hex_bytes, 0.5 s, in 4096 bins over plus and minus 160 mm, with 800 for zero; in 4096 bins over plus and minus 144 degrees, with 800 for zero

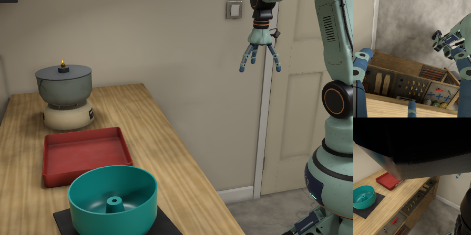R 320 391 1467, 0 100 0, 4 0 -100, 142, tips 0 -82 147, 71 41 147, -71 41 147. Base. Camera 585, 0 38 92, 100 0 0

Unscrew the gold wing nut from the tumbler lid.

800800800800800800000800800800800800800800800800B743C5837
